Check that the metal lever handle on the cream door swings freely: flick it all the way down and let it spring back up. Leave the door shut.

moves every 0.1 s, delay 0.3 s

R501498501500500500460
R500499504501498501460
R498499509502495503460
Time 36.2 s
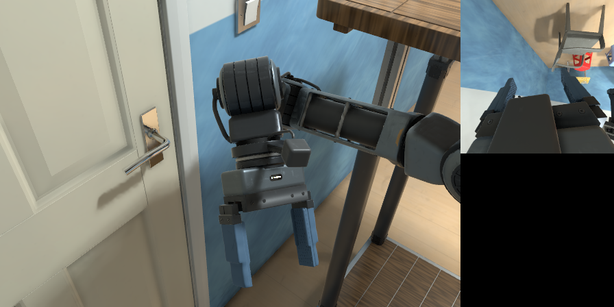C541 R513614322514571431584529546094e526625433

R496500515504491505500
R493501522506487507460
R491502527508483509460
R489502530509481510460
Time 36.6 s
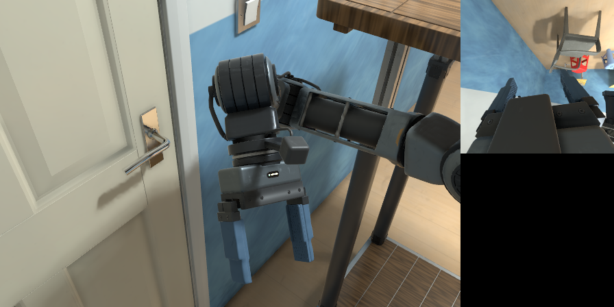C541 R512615324515573433581530551087e526625433

R488502531510481510460e500481504
R487503532510480510460e507467513
R487503533510480510460e511459516
R487503532509480510462e512460514
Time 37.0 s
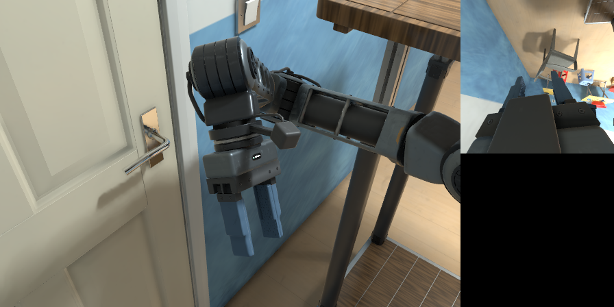C541 R507616336520582446561533572051e525623433

R486502532510480511500e513462513
R486502533510480511500e515461512
R485503532510481511500e515461509
R485503531509481510500e516463508
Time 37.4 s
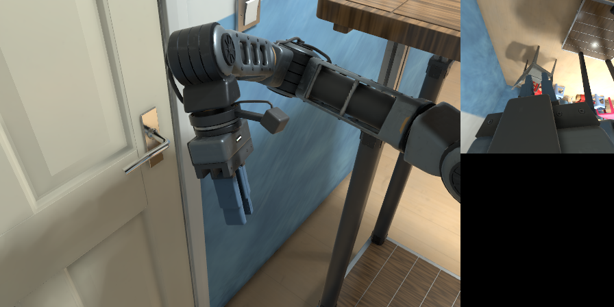C541 R501618349521591464532528590015e529608438

R484503531509480510500e517464507
R484503531509480511500e516470505
R484504531510480511500e515475504
R483504531510480511500e515478504
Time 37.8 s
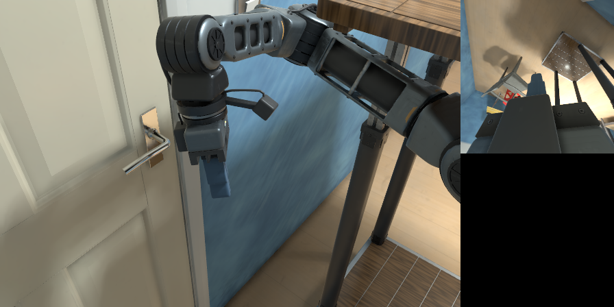C541 R494620363514597482501518598000e535592442

R483504530509480511500e512487504
R482505529509481511500
R481506528509480511500
R481506528509480510500
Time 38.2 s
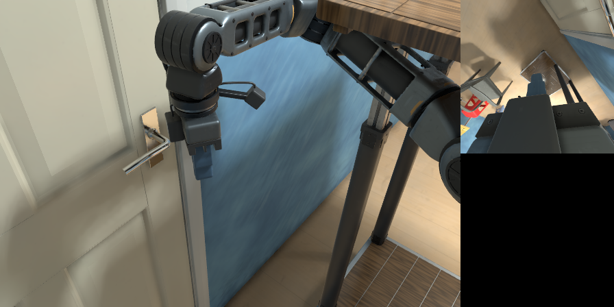C541 R486623376502600498471502596000e542581444

R482506526509481510500
R483507523509483510500e510506507
R485507519508485508500e509504506
R487505515506488507500e507505505
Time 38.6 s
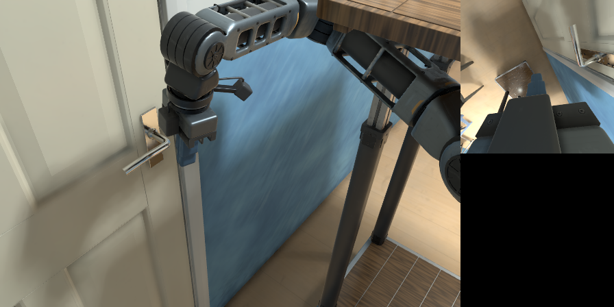C541 R478626388486599509445485582000e546583447

R490504510504491505500
R493503508503493504500
R497501504502496503500
R500500502
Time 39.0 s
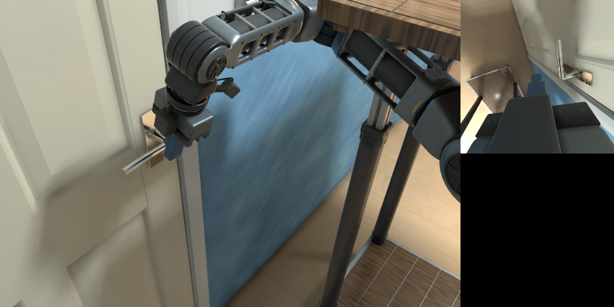C541 R471629395473595515432470567000e550586450

hold
R501498500
hold
hold
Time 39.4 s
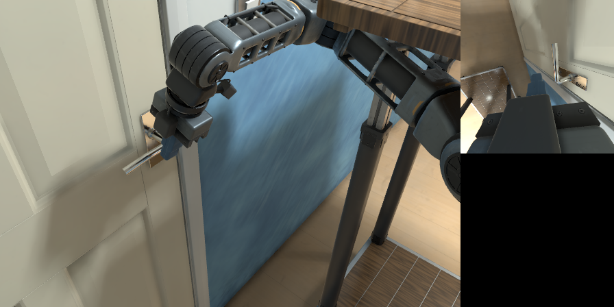C541 R470631397469594516430467563000e551587451

hold
R503497500
hold
R502497501
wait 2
R494499503
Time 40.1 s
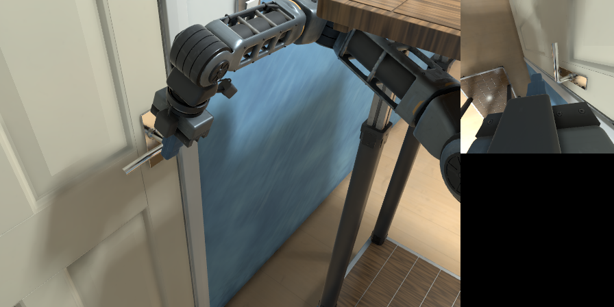C541 R470630397469594516430467563000e551587451

R485501506
R476504509
R471507512e486506493
R469515513e486508493
R471522512
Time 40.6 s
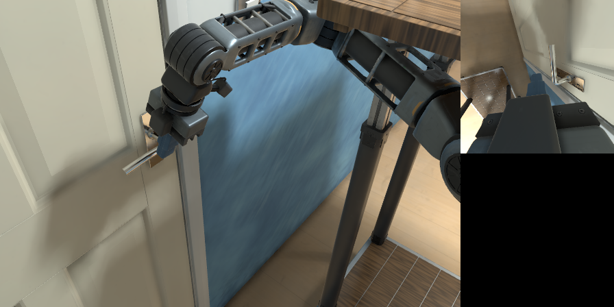C541 R467630398470594516430467563000e549588450

R481531508
R493535504
R499532501
R500527501e501515502
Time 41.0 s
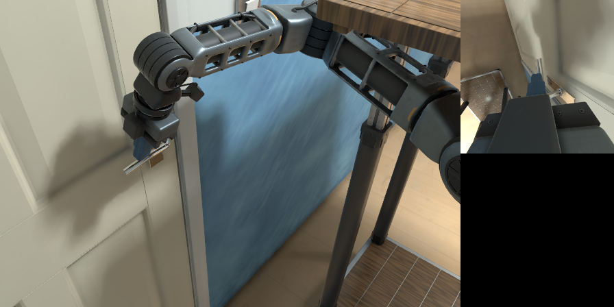C541 R454637403470594515430467563000e543592448

R500521500e502510502
R501514501
R502510501
R502508501
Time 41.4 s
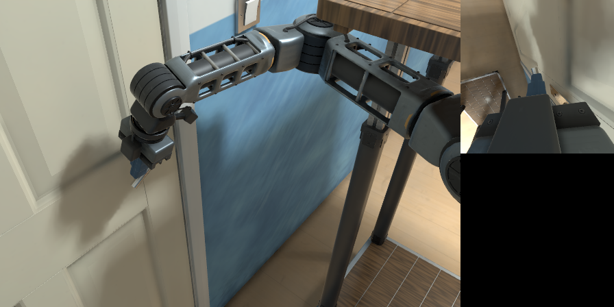C541 R451651404470594516430467563000e542600448

R501508501
R501507500
R499506499
R495504494
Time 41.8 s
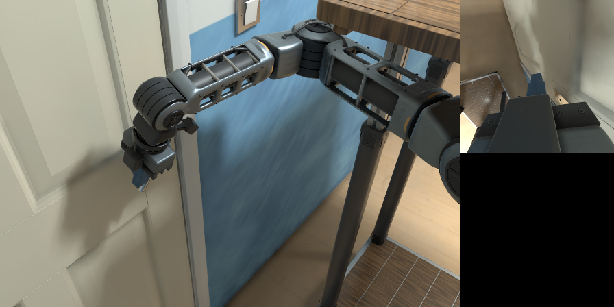C541 R451656404469594516430467563000e542603448

R482497481
R474486466500499500540e465491474
R484473463500499500540e472481477
R502462469500500500540
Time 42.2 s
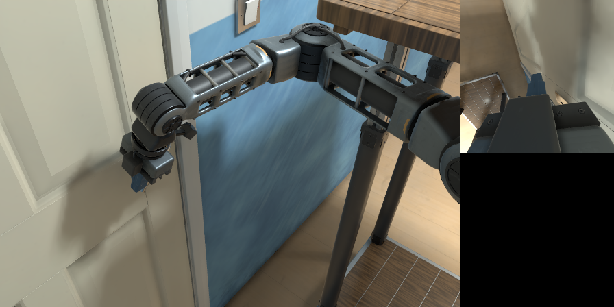C541 R450658403469594516430466563000e541604447

R519453475500500500540
R529447480500500500540
R533449487500500500540e511469504
R534451491500500500540e514471506
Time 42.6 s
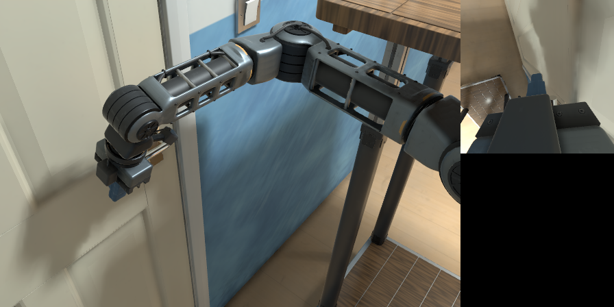C541 R444649389470594516429467563000e530598439

R531459494499500500540e514475505
R526467496499500500540
R518477498500500500540
R512485498500500500540
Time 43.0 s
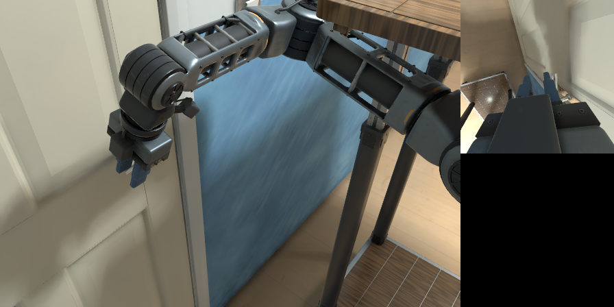C541 R456628383469594516429466562032e534586440

R507492499500500499535
hold
hold
hold
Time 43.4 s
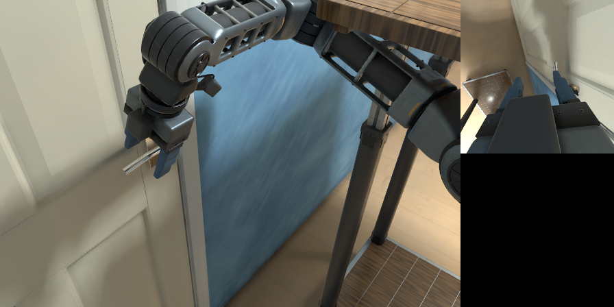C541 R464618381469594515430466563068e537580441

hold
hold
R501498501
hold
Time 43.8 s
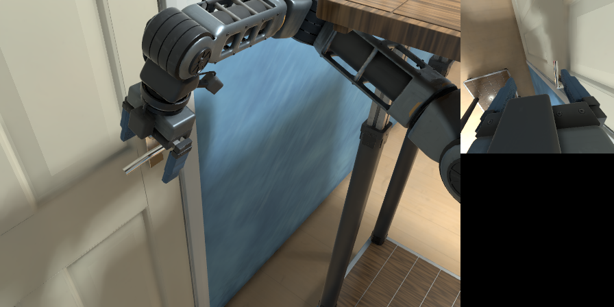C541 R464618381470594515429467563094e537580441

hold
hold
hold
hold
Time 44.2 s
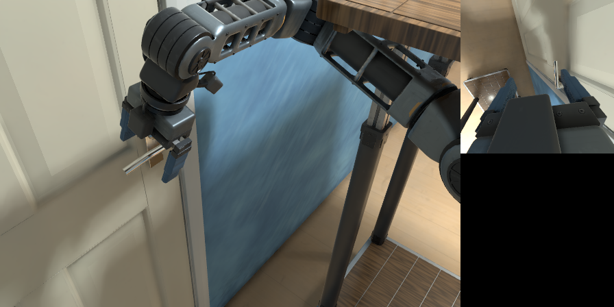C541 R464618381470594515429467563094e537580441

hold
hold
hold
hold
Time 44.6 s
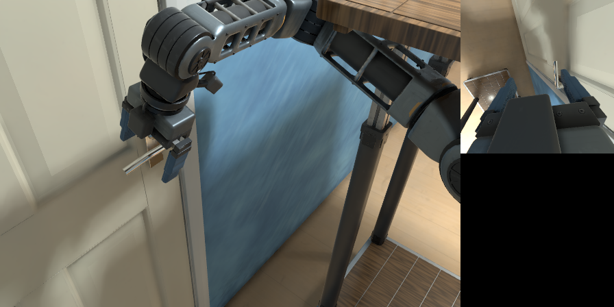C541 R464618381470594515429467563094e537580441

done
